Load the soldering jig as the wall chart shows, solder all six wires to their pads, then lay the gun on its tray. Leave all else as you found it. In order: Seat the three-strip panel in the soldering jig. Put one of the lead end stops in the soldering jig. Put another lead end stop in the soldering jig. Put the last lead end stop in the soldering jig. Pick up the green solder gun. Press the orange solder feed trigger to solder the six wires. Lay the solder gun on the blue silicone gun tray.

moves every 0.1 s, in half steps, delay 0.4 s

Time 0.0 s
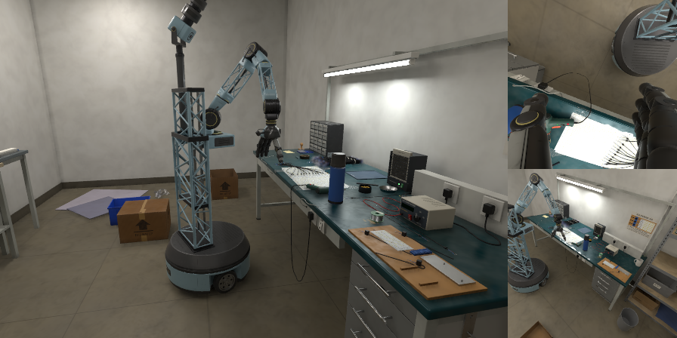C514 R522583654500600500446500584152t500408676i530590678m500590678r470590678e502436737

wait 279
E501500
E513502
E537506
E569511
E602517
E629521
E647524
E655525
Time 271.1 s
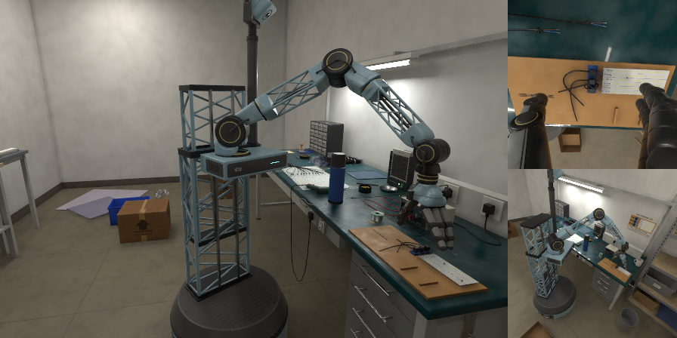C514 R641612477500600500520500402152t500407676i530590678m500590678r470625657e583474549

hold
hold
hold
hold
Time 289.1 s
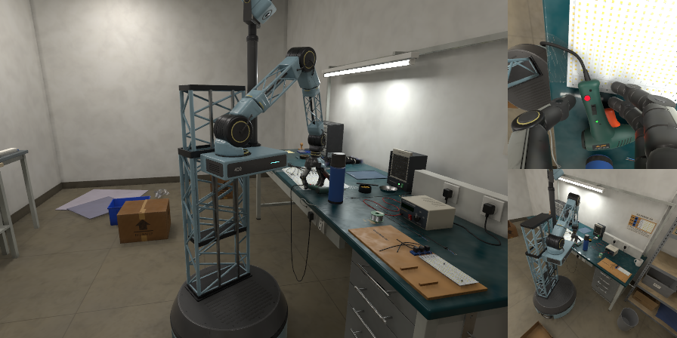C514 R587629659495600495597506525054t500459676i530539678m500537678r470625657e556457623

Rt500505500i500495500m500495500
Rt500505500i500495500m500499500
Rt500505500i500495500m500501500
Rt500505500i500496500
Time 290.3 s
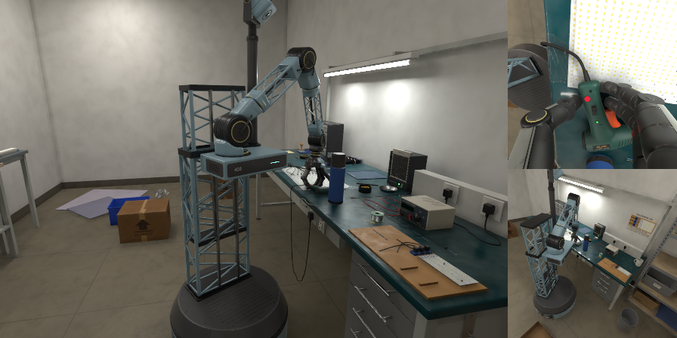C514 R587629659495600495597506525038t500470676i530525678m500532678r470625657e556457623

Rt500509497i500494497m500493498r500498502
Rt500519494i500487495m500485496r500495505
Rt500527489i500480491m500479493r500493506
Ri500481492r500492507
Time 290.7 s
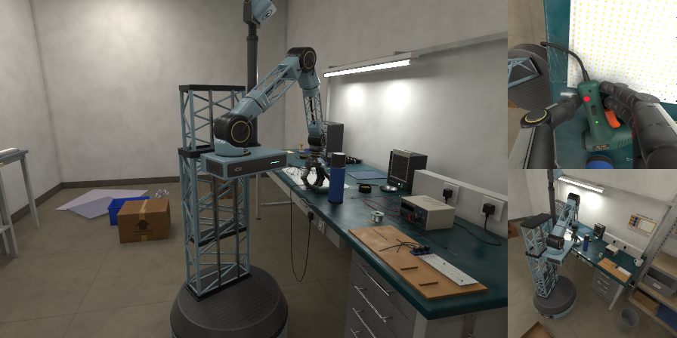C514 R587629659495600495597506525039t500470676i530521679m500532678r470625657e556457623

Rt500526490i500480492m500480494r500492506
Rr500492506
Rr500492506
Rr500492505
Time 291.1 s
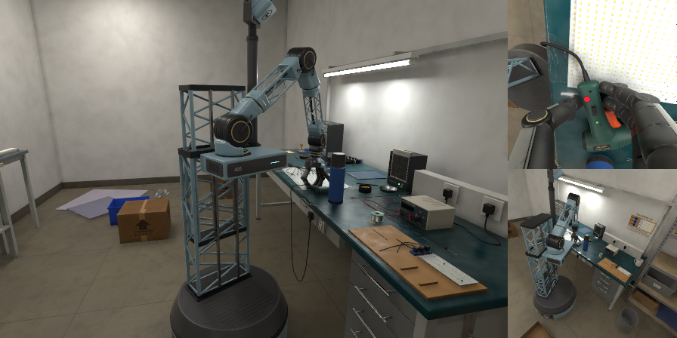C514 R587630659495600495597506525032t500473675i530519677m500529677r470618663e557457623

hold
Rr500498501
Rr500496502
Rr500495503
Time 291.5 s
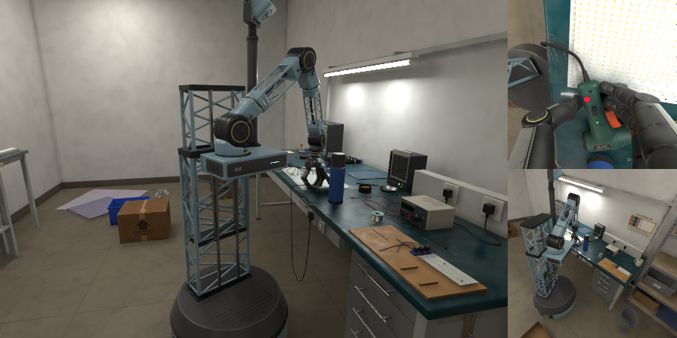C514 R587630659495600495597506525032t500473675i530519677m500529677r470609670e556457623

hold
hold
hold
hold
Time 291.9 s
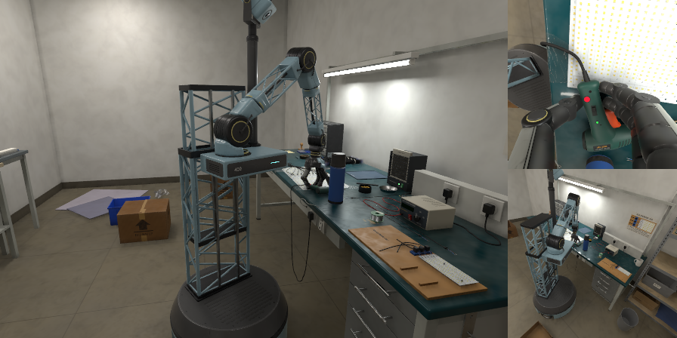C514 R587630659495600495597506525032t500473675i530519677m500529677r470603673e556457623

hold
hold
hold
hold
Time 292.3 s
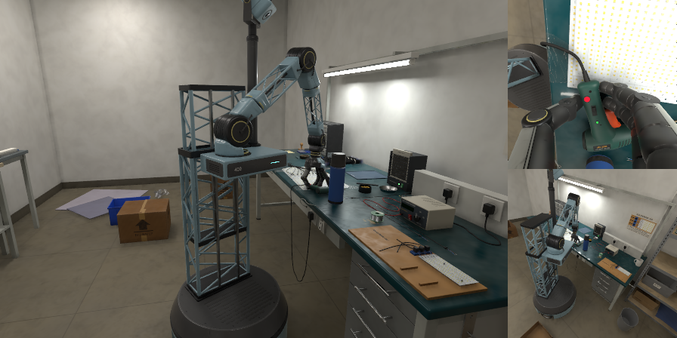C514 R587630659495600495597506525032t500473675i530519677m500529677r470601674e556457623

hold
hold
hold
hold
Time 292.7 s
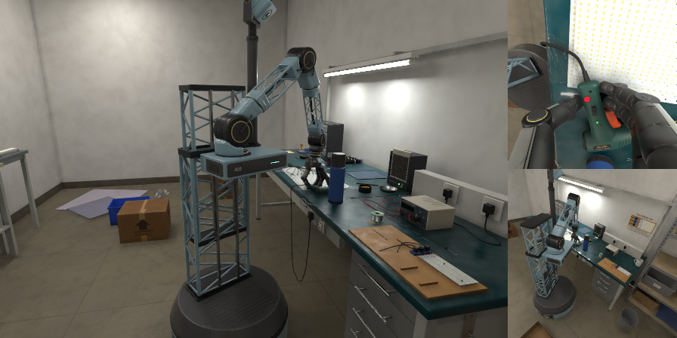C514 R587630659495600495597506525032t500473675i530519677m500529677r470601674e556457623

hold
hold
hold
hold
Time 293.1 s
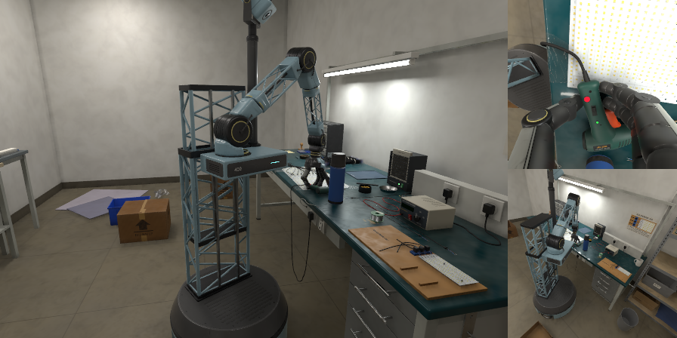C514 R587630659495600495597506525032t500473675i530519677m500529677r470601674e556457623

hold
hold
hold
hold
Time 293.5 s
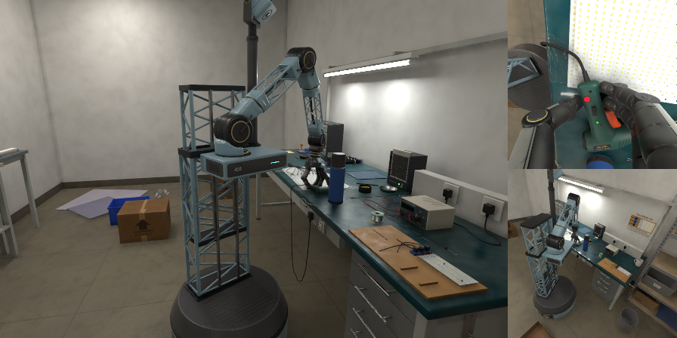C514 R587630659495600495597506525032t500473675i530519677m500529677r470601674e556457623

hold
hold
hold
hold
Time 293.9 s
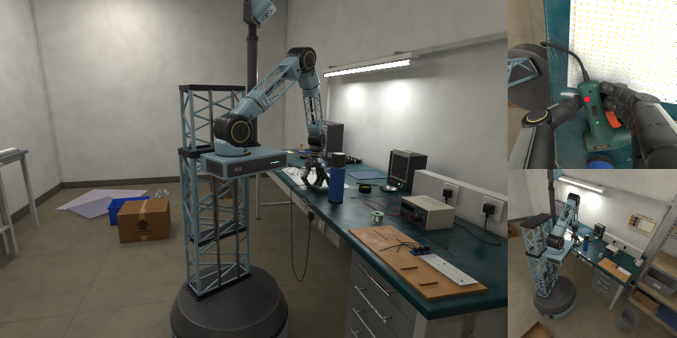C514 R587630659495600495597506525032t500473675i530519677m500529677r470601674e556457623

hold
hold
hold
hold
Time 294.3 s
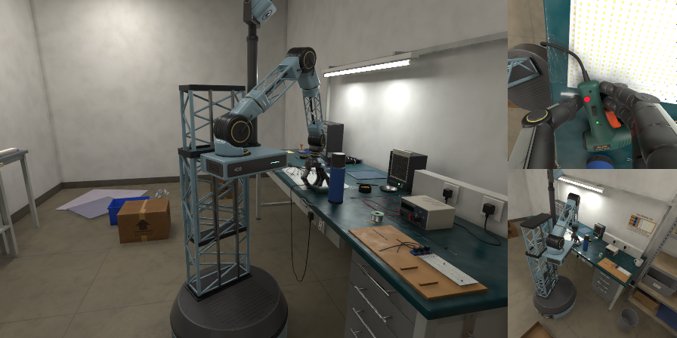C514 R587630659495600495597506525032t500473675i530519677m500529677r470601674e556457623

hold
hold
hold
hold
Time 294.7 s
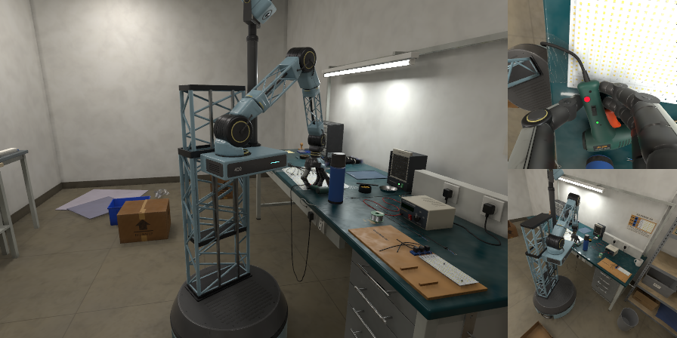C514 R587630659495600495597506525032t500473675i530519677m500529677r470601674e556457623

hold
hold
hold
hold
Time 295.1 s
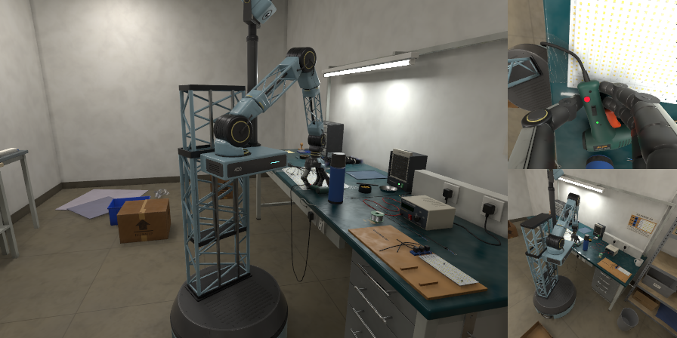C514 R587630659495600495597506525032t500473675i530519677m500529677r470601674e556457623

hold
hold
hold
hold
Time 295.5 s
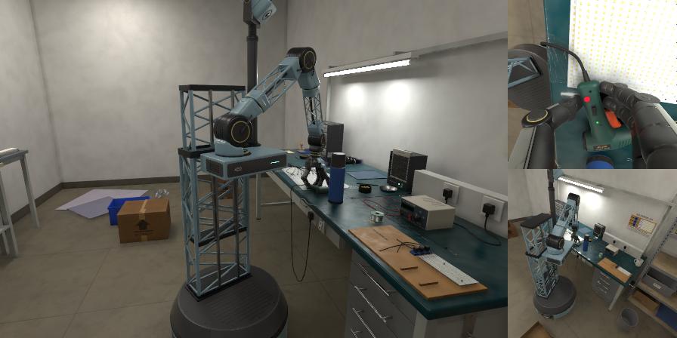C514 R587630659495600495597506525032t500473675i530519677m500529677r470601674e556457623

hold
hold
hold
hold
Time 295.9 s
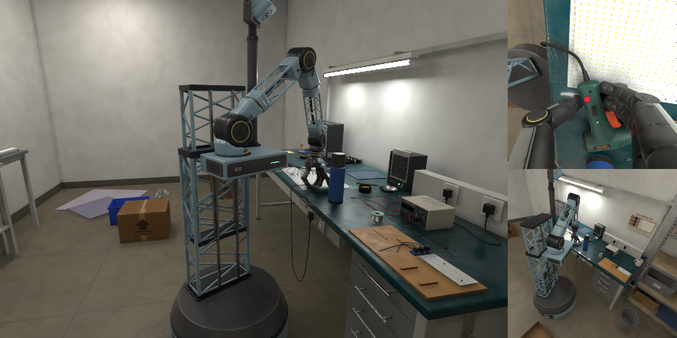C514 R587630659495600495597506525032t500473675i530519677m500529677r470601674e556457623

hold
hold
hold
hold
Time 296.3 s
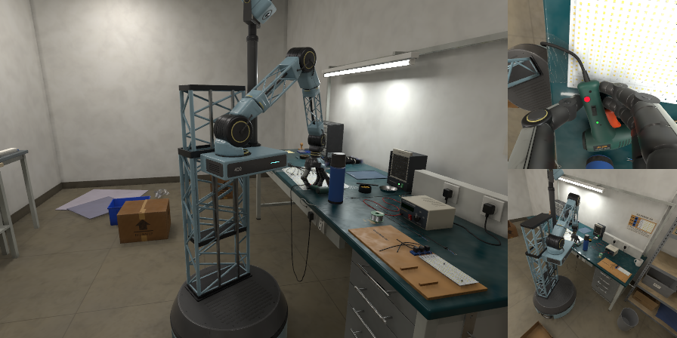C514 R587630659495600495597506525032t500473675i530519677m500529677r470601674e556457623

hold
hold
hold
hold
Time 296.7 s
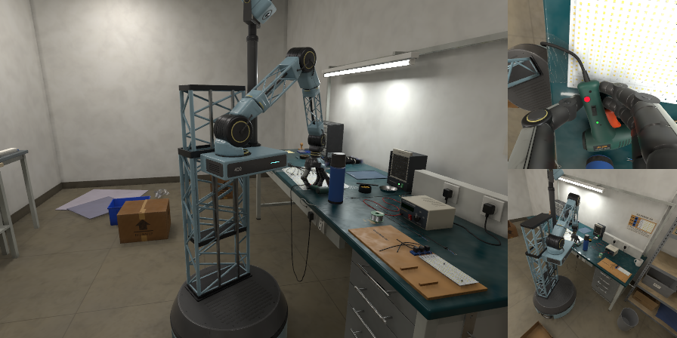C514 R587630659495600495597506525032t500473675i530519677m500529677r470601674e556457623

hold
hold
hold
hold
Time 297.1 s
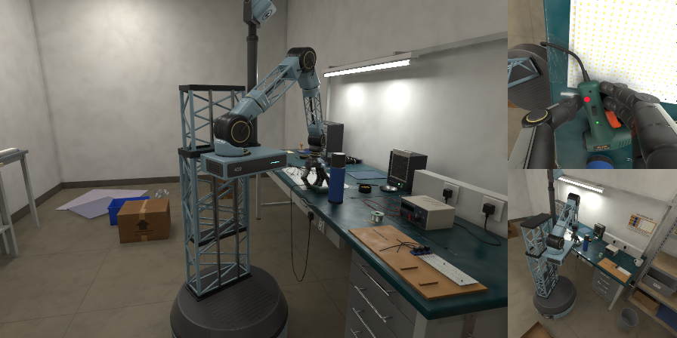C514 R587630659495600495597506525032t500473675i530519677m500529677r470601674e556457623

hold
hold
hold
hold
